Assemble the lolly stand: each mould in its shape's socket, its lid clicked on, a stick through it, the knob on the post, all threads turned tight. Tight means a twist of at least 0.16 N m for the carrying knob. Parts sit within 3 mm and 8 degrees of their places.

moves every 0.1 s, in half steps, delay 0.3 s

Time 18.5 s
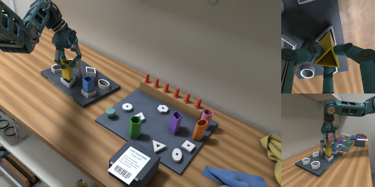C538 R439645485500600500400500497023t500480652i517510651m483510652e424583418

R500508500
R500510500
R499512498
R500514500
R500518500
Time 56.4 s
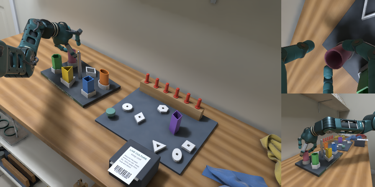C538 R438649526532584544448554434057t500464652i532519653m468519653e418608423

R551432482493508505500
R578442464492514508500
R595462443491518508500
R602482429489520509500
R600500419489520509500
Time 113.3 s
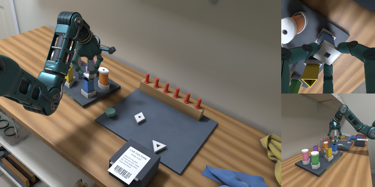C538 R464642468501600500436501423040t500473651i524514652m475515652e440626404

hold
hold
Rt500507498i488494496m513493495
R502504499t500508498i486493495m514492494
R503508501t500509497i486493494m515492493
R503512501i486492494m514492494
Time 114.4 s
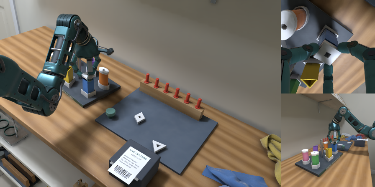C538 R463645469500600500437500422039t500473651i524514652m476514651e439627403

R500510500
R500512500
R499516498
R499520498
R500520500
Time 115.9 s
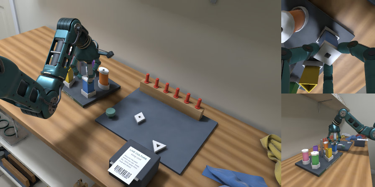C538 R463648469500600501437501422039t500473651i524514651m476514651e438628402

Rt500499500i501501500m499501500
Rt500498500i502501500m499501500
R500502500t500497500i502501500m498501500
Rt500494500i505503500m495503500
Rt500494500
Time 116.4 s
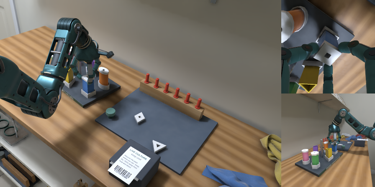C538 R463648469500600500437500422042t500472652i526515652m474515652e438627402

Rt500495501
Rm498501501
hold
R500498500
R500490500500502500500i500500501
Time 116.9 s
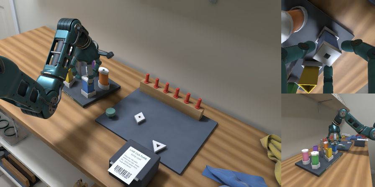C538 R463648469500600500437500422055t500465652i531518652m469518652e438628402

R503474497
R510464489500506500500
R528466475500516500500
R550474454500528500500
R574490430500542500500
R592504416498552501500
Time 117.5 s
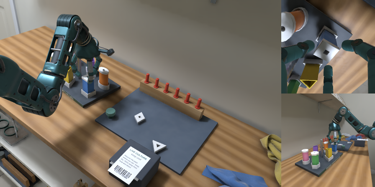C538 R464644468500600500436500423056t500464653i531518653m468518653e439626403

R597516412497558499500
R597524412497562499500
R597528412497564499500
R597530412498564501500
R595530413500564500500
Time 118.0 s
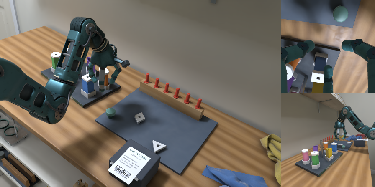C538 R483642449499600500411500454056t500464653i531518653m468518653e446629397

R596532414499562498500
R598532414497560499500
R596528414497558499500
R593526418499554498500
R584526426499546498500
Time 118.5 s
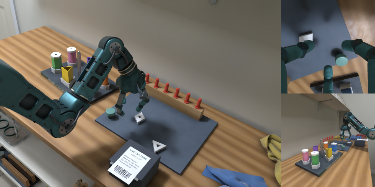C538 R508650426499600501401499511056t500464653i531518653m468518653e455631387

R569522437497536499500
R550514454499524498500
R525506476
hold
hold
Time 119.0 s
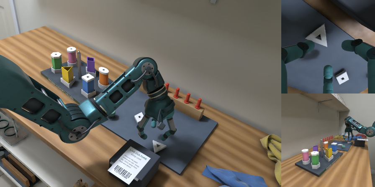C538 R531657405499600500416499554056t500464653i531518653m468518653e467627382

hold
R499514503t500505500i496498500m504498500
R500528504499500498500t500503499i496498499m504498499
R499538503t500507498i491495497m509495497
R498538501t500502500i498499500m503499500
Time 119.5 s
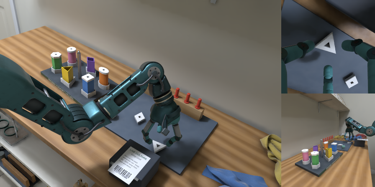C538 R534658402499600500418499558056t500464653i531518653m468518653e468627380

R498532501t500504500i496497499m504498499
R500522500t500499501i502501501m498501501
R500512500m499501501
hold
hold
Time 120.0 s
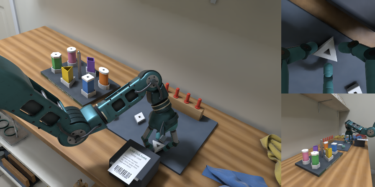C538 R534666402500600500418500558043t500470652i525515652m474515652e466629379

hold
Rt500505500i496498500m505497500
Rt500511500i491495500m510494500
Rt500511500i490495500m510494500
Rt500502499i497498499m504498498
Rt500504498i494496497m507496496
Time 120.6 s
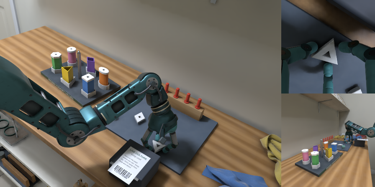C538 R534668402500600500418500558041t500472652i525514652m475515653e465629379

Rt500507496i490494495m511494494
R499488503t500508497m509494496
R494468507500498500500t500508497
R478452520500494500500
R459446540500490500500
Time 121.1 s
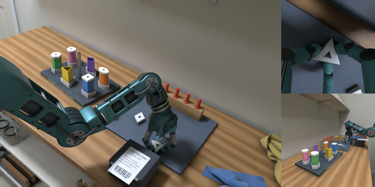C538 R534668402500600500418500558028t500477652i519511651m481511651e465629379

R437444560498484501500
R421446578498480501500
R414452588500476500500
R413458595501476502500
R416468602501476502500
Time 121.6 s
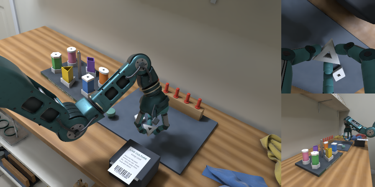C538 R524655412500600499413501550027t500478652i519511651m481511651e464628384

R421478609501476502500
R424482610501476502500i494495497m508494497
R424482610501478502500t500508497i496496498m508494497
R420478607500480500500i496496498m508494497
R416474602500480500500i496496498m508494496
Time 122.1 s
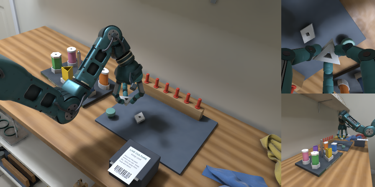C538 R502646439501600500404501530025t500478652i517510651m481511651e455625397

R408474595501480502500i496496498m507493496
R397480584501480502500i496495498m507493496
R387486567502480499500i496495498m507493496
R375494544504478498500i496495497m507493496
R376502535502478499500i496495497m507493496
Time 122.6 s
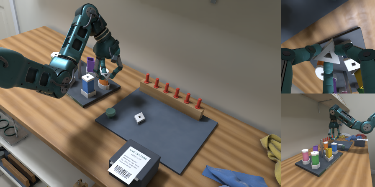C538 R480640467500600499401500511025t500478652i517510651m482511652e446616413

R382512539501480502500i496495498m507493497
R398516547499484503500i496495498m506492496
R421520543499488503500i496495498m506492496
R448514531501492502500i496495498m507492496
R478506514i496495498m506492497
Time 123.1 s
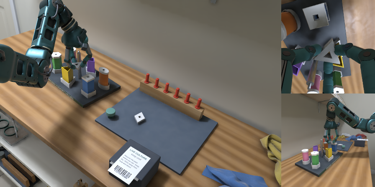C538 R448640480501600500400501492025t500478652i517510651m482511652e430613419

Ri496495498m506492497
R502500499i496495498m506492497
Rt500509497i497495498m506492496
R500502500500504500500t500511495i493493496m509490494
R502500499500514500500i492492495m510489494
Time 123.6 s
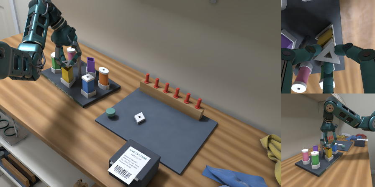C538 R439643485500600500401500487025t500478652i517510651m482511652e424610422

R503500501501522497500i491491494m509490494
R503502501501524497500i491491495m509490495
R502504499500518500500i491491495m509490495
R500506500t500509496i491491495m507491496
R500508500500502500500i490491494m506492496
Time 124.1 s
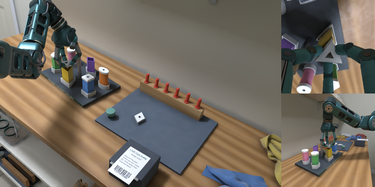C538 R439643486501600500400501498023t500480651i518510651m483510651e424609423

R500510500i490491494m506492496
R500512500i490491494m506492496
R500512500i490491494m506492496
R500512500i490490494m506492496
R500512500i490490494m506492496
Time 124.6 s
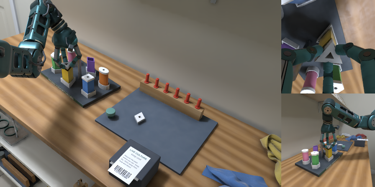C538 R439645486501600500400501505022t500481650i518510651m484509651e423608424

R500512500i490490494m506492496
R499512498i490490494m507492496
R499514498i489490494m507492496
R500518500i489489494m507492496
R498522501i489489494m507492496
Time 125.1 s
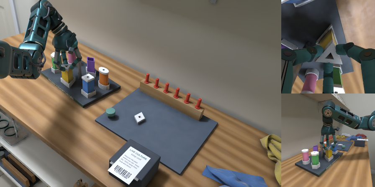C538 R439648486501600500400501504023t500481650i519511651m484509651e423609423

Ri488489494m508492496
R499502503t500508497i488489494m508492496
R499502503i488489494m508491496
Ri488489493m509491495
Ri487488493m509491495
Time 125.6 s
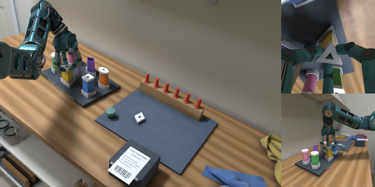C538 R440648485501600501400501505024t500481650i520511651m483510651e424609423

Ri487488493m509491495
Ri487488493m510491494
R501502502t500508496i487488493m510491494
Ri487488494m510491495
Ri487488493m510491495
Rt500507497i486488493m510492495
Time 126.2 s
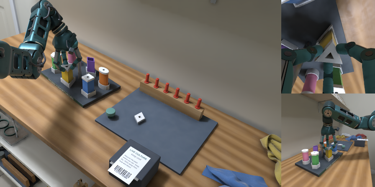C538 R440648486501600500400501505026t500481651i521512651m482510652e424609423

Rt500506497i488490494m509493495
R500502500t500503499i495496498m504497498
R497504499t500499500i501500500m499500500
Rt500499500
Rt500498500i501501500m499501500
R499504498t500498500i502501500m498501500
Rt500495500i504502500m495503500
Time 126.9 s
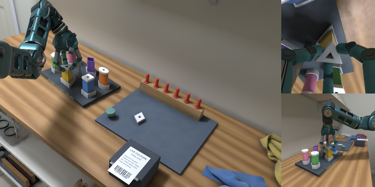C538 R440648486501600500400501505029t500480651i522513652m481511652e424609423

R500500500t500487501i509505501m490506501
Ri507504501
hold
hold
hold
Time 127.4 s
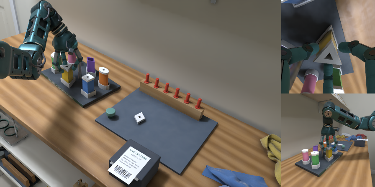C538 R439648485501600500400501504044t500470652i528516652m474515652e423609423

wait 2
R500496500
R503482501
R504466500
R519470498500498500500
R534482492500494500500
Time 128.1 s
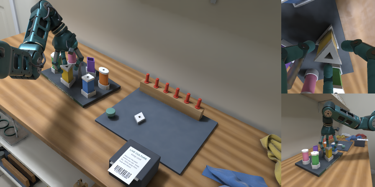C538 R439648486501600500400501504053t500465652i530517653m470517653e423609423

R553488466501490497500
R569486437503488497500
R592488436502498499500
R614490450497510503500
R623498453495514504500
